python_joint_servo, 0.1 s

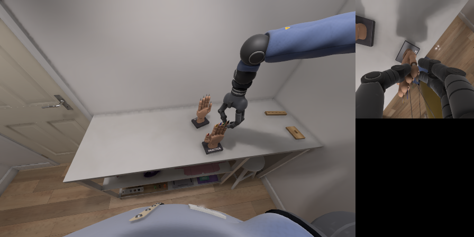R joints 122 46 -122 130 -73 17 -53, 562 -261 1110, -10 -3 -99, -74 -66 10, 12, tips 0 -18 176, 15 16 178, -15 17 178. Torso joints 794. Base. Camera 134 -4 1608, 67 3 -75, 4 -100 0
arm.servo_j([2.136, 0.806, -2.137, 2.266, -1.280, 0.296, -0.922])
arm.gripper.move(0.012)
arm.move_thumb(0.000, -0.018, 0.176)
arm.move_index(0.015, 0.016, 0.178)
arm.move_middle(-0.015, 0.017, 0.178)
torso.move(0.794)
base.move(0.000, 0.000, 0.000)

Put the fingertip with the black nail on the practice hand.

arm.servo_j([2.124, 0.808, -2.139, 2.276, -1.271, 0.263, -0.922])
arm.gripper.move(0.011)
arm.move_thumb(0.000, -0.017, 0.176)
arm.move_middle(-0.015, 0.016, 0.177)
